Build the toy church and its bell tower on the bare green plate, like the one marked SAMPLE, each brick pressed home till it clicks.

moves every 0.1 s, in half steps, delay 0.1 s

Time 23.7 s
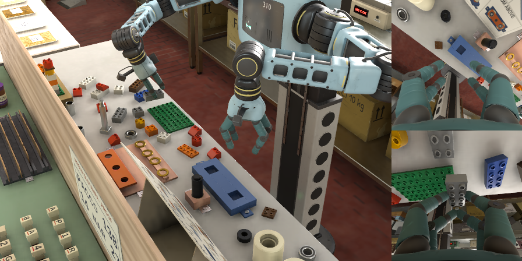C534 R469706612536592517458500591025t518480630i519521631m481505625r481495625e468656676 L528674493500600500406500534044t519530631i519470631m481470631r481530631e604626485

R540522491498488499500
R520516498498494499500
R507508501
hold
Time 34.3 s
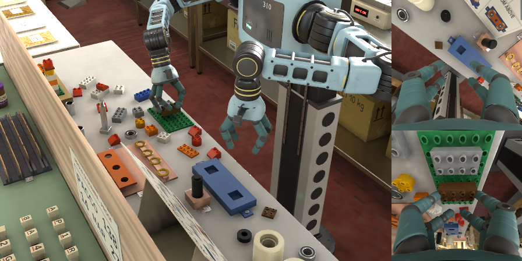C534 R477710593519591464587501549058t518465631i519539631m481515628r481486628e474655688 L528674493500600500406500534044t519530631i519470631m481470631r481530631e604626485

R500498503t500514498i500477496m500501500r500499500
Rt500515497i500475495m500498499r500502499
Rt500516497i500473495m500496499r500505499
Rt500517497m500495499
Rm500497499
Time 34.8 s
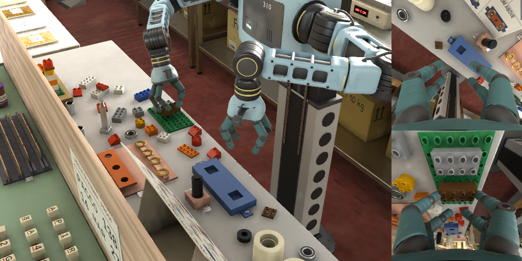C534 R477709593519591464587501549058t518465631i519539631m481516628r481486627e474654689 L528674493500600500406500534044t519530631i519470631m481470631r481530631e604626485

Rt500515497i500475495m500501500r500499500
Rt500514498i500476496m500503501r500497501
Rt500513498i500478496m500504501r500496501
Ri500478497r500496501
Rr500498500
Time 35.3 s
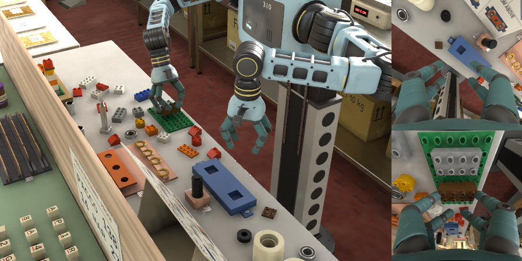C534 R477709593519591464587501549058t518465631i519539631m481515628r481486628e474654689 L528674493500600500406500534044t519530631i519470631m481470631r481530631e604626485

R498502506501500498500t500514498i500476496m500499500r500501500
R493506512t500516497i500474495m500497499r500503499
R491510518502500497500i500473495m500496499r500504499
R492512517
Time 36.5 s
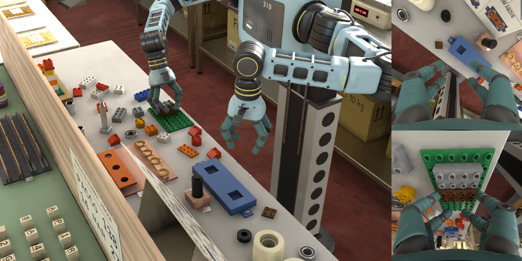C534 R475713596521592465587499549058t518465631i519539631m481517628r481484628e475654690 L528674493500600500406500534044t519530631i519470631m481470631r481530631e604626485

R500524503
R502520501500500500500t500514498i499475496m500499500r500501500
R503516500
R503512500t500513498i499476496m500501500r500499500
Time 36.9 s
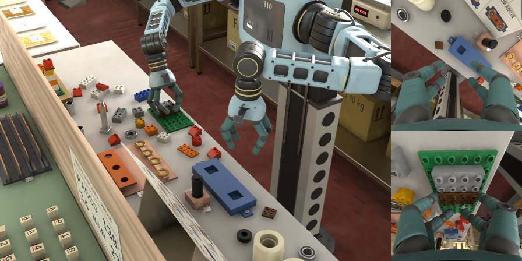C534 R475715596520592466587499549058t518465631i519539631m481515628r481486627e475655690 L528674493500600500406500534044t519530631i519470631m481470631r481530631e604626485

hold
Ri499477497m500502501r500498501
hold
hold
Rm500499500r500501500
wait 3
Rt500512499i499478497m500501500r500499500
R502508501t500507500i500486499
R502506501t500501500i500498500m500501500r500499500
R502502501t500498500i500502500m500501500r500499500
R502498501t500496500i500504500m500503500r500497500
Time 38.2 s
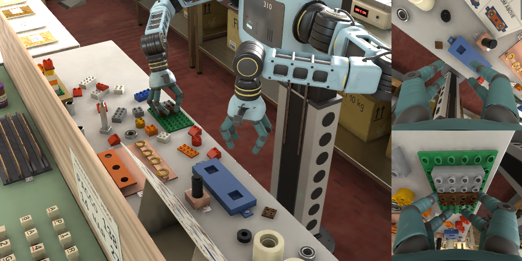C534 R475715596520592466587499549059t518465631i519540631m481517629r481484628e475655690 L528674493500600500406500534044t519530631i519470631m481470631r481530631e604626485

R502496501t500492500i500507500m500512501r500488501
R502492501t500488500i500512500m500524502r500476502
R502488501t500494500i500506500m500522502r500477502
R503480502t501500500i500499500m500516501r500483501
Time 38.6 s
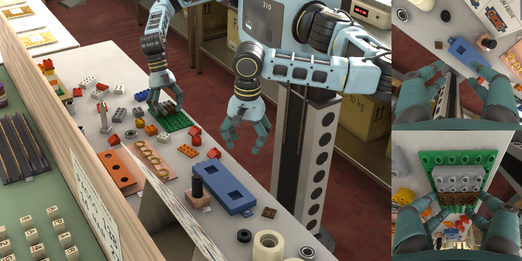C534 R475714596520592466587499549079t518454631i519549631m481532630r481469630e475655690 L528674493500600500406500534044t519530631i519470631m481470631r481530631e604626485

R503472502i500494500r500491501
R503468502t500502500m500504500
R503472502t500510500i500492500m500489500r500511500
R505482504499500502500t500513500i500488500m500488500r500512500
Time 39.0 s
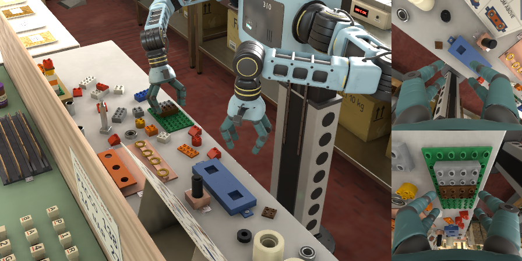C534 R475710596520592465587499549074t519456631i519546631m481542631r481457631e475653690 L528674493500600500406500534044t519530631i519470631m481470631r481530631e604626485

Rt500512500i500488500m500488500r500512500
Rt500512500i500488500m500488500r500512500
Rt500512500i500488500m500488500r500512500
Rt500512500i500488500m500488500r500512500
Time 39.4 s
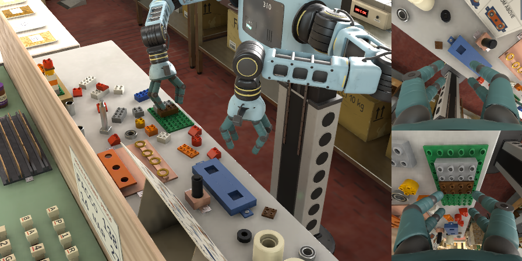C534 R476708596520592465587500549043t519473631i519532631m481527631r481472631e475652691 L528674493500600500406500534044t519530631i519470631m481470631r481530631e604626485

Rt500505500i500488500m500495500r500506500
Rt500505500i500493500m500495500r500506500
Ri500495500m500496500
Ri500496499m500496499r500504499
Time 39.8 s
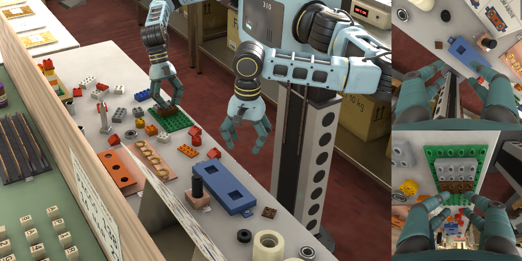C534 R476708596520592465587500549023t519481631i519520631m481519631r481481631e475652691 L528674493500600500406500534044t519530631i519470631m481470631r481530631e604626485

Rt500508497i500487495m500487495r500513495
R502502501t500502499i500497499m500497499r500504499
R502508501t500499501i500501501m500502501r500498501
R502514501
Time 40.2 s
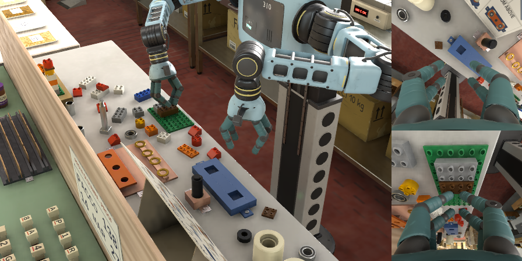C534 R476708596520592465587500549010t519487629i519513629m481511629r481489629e475653691 L528674493500600500406500534044t519530631i519470631m481470631r481530631e604626485

R500518503
R500520503
R502524504
R503528502
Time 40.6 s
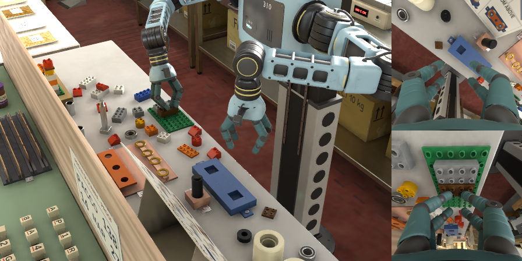C534 R475710596519592465587500549015t519485631i519516630m481516631r481485631e475653691 L528674493500600500406500534044t519530631i519470631m481470631r481530631e604626485

R502528501
R500526503t500499501
Ri500501502
R500522503
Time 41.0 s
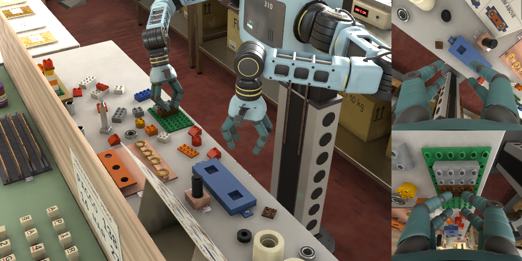C534 R476711596518592465587501549015t518485630i519516630m481516631r481485631e475653691 L529674493500600500406500534044t519530631i519470631m481470631r481530631e604626485

R500512503t501498501
R500502503
R500490503t501498501i500502502
R502484501i500503502
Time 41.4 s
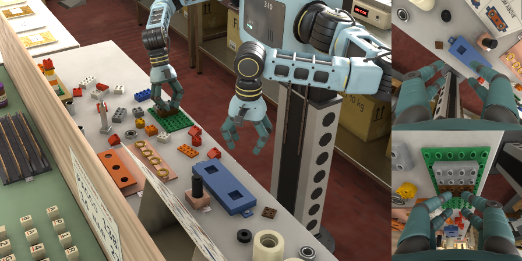C534 R476711596519592466587500549015t518484631i519515630m481516631r481485631e475654691 L528674493500600500406500534044t519530631i519470631m481470631r481530631e604626485

R503484502t500499501i500502501
Rt500501500i500500499
Ri500499499
hold
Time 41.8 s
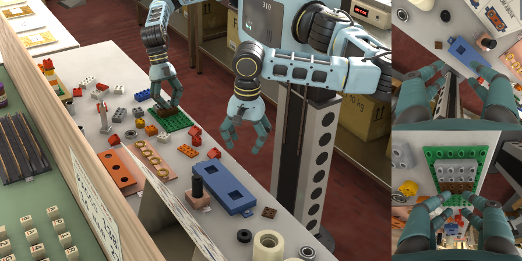C534 R476709596520592465587500549018t519483632i519517632m481516631r481485631e475653691 L528674493500600500406500534044t519530631i519470631m481470631r481530631e604626485

hold
hold
R502498501
R502494501t500495500i500505500m500506500r500494500
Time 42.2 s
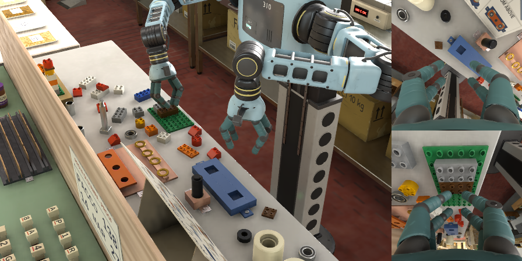C534 R475709596520592465587500549017t519484631i519516631m481516631r481485631e475653691 L528674493500600500406500534044t519530631i519470631m481470631r481530631e604626485

R499488502500498500500t500483500i500517500m500518500r500482500
R494482501500496500500t500472500i500529500m500529500r500471500e492490494
R484482501500490500500t500476500m500525500r500475500
R473486499500482500500
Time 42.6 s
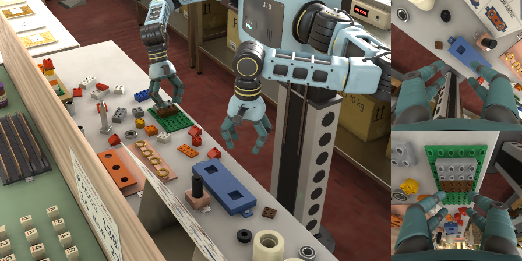C534 R475707596520592465587500550047t519468632i519530632m481531631r481470632e474652691 L528674493500600500406500534044t519530631i519470631m481470631r481530631e604626485

R460490499500474500500
R450492499500468500500
R443496499500464500500
R439496500500460500500
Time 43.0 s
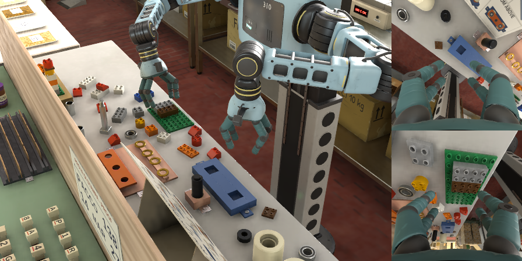C534 R467705596526592470577499564076t519454632i519546631m481546631r481454631e471652686 L528674493500600500406500534044t519530631i519470631m481470631r481530631e604626485

R437498499499460502500
R437498499499460502500
R439500500499460502500
R439500500500460500500
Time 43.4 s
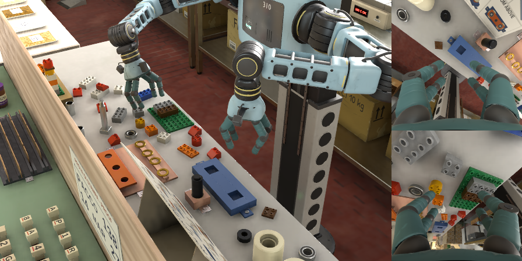C534 R455704596533591477558500582076t519454632i519546631m481546631r481454631e468653677 L528674493500600500406500534044t519530631i519470631m481470631r481530631e604626485

R439500500500462500500
R442500500500464500500
R449502501499468502500
R456502501500472503500
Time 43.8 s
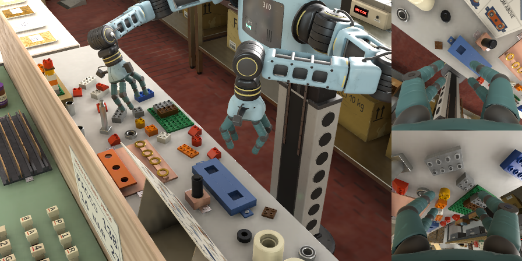C534 R445705596539591484539499592076t519454632i519546631m481546631r481454631e465653669 L528674493500600500406500534044t519530631i519470631m481470631r481530631e604626485

R463502502500476503500
R472504501500482503500
R482506501500488503500
R489508501
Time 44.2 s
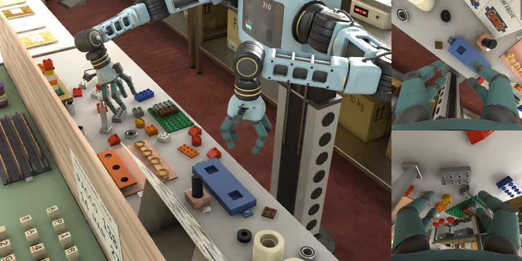C534 R437705596540591491523499597076t519454632i519546631m481546631r481454631e463652660 L528674493500600500406500534044t519530631i519470631m481470631r481530631e604626485

R493504502
hold
R500500503500500500500
R502500501
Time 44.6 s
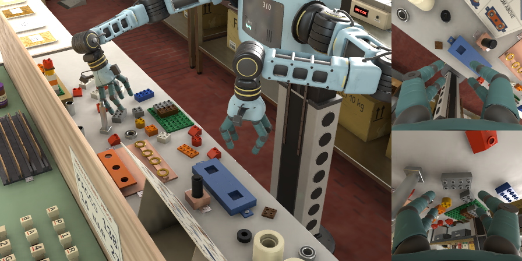C534 R436706596540591492521499598076t519454632i519546631m481546631r481454631e463651660 L528674493500600500406500534044t519530631i519470631m481470631r481530631e604626485

hold
hold
R503512502499496502500
R505526504
R505534504497496500500
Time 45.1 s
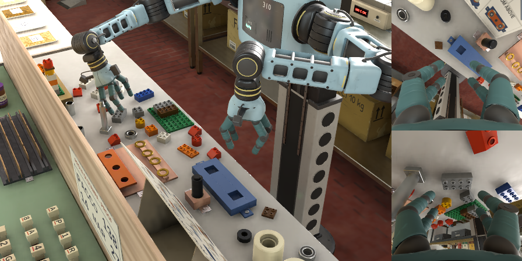C534 R436707596540591492520500598076t519454632i519546631m481546631r481454631e463652659 L528674493500600500406500534044t519530631i519470631m481470631r481530631e604626485

R505536504
R503530502
R502522501t500504500i500495500m500494500r500505500
R502512501t500511500i500488500m500488500r500511500
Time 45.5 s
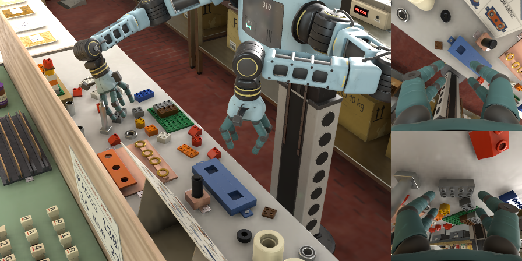C534 R436714596540591492519501598076t519454632i519546631m481546631r481454631e464654659 L528674493500600500406500534044t519530631i519470631m481470631r481530631e604626485

R502506501m500488500r500512500
Rt500511500i500488500m500488500r500511500
Rt500504499i500492499m500493499
Rt500516497i500474495m500478495r500522495
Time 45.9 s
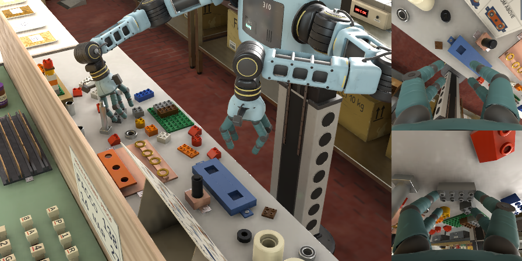C534 R436715596540591492519501598060t519462632i519538631m481533631r481466631e464655658 L528674493500600500406500534044t519530631i519470631m481470631r481530631e604626485

Rt500527493i500458486m500464487r500536487
R503496502t500530491i500454482m500465484r500536484
R503492502t500534490i500450479m500475487r500526487
R503474502t499528493i500457485m500493498r500507498
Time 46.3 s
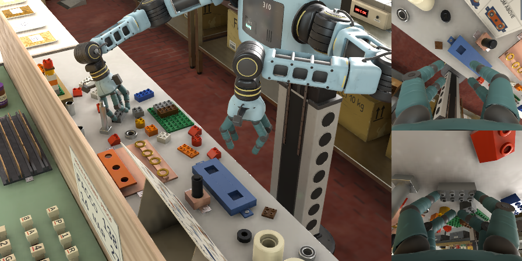C534 R437715596540591492519501598057t519464631i519537631m481505623r481494623e464655658 L528674493500600500406500534044t519530631i519470631m481470631r481530631e604626485

R506454502500504500500t499523495i500464489m500500501r500500501
R522440497500518500500t500519497i500469493m500505503r500495503
R547440491500532500500t500516498i500474495m500508504r500492503
R577452486500544500500t500513498i500478496m500510504r500489503
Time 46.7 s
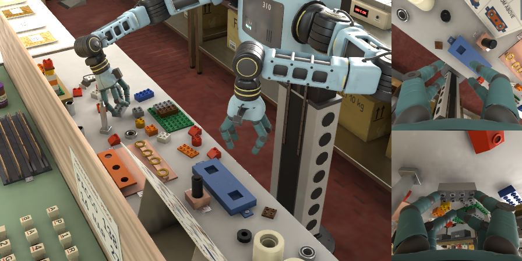C534 R439707595539592489525501597057t519464631i519538631m481508625r481492626e464652664 L528674493500600500406500534044t519530631i519470631m481470631r481530631e604626485

R600466482501552498500t500512499i500480497m500509503r500490503
R616480479500556497500
R620492477500558497500t500515498i500476496m500499500r500501500
R620502477500558497500t500519497i500470493m500492497r500508497
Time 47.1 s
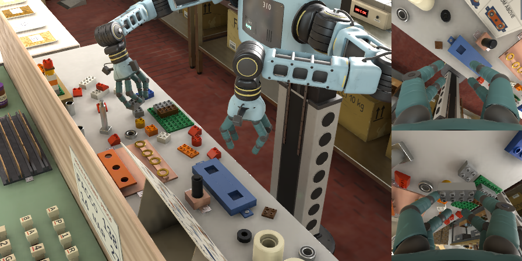C534 R454701592534592479551501586058t519463631i519538631m481517629r481482629e466653674 L528674493500600500406500534044t519530631i519470631m481470631r481530631e604626485

R617510480500558497500t500521496i500467492m500490496r500511496
R603522482498552499500i500469492m500493497r500507497
R585532485498544499500t500519496i500470493m500499499r500501499
R553536491498532499500t500517497i500473494m500504501r500496501
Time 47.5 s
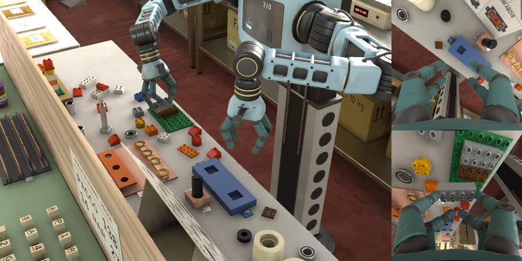C534 R476704587523592468580501560058t519464631i519538631m481509625r481491626e470655682 L528674493500600500406500534044t519530631i519470631m481470631r481530631e604626485

R528536497500520497500t500515498i499475495m500506502r500494502
R510524500498510499500i499476496m500506503r500494503
R503510502498504499500m500504502r500496502
Rt500516498i499474495m500499500r500501500
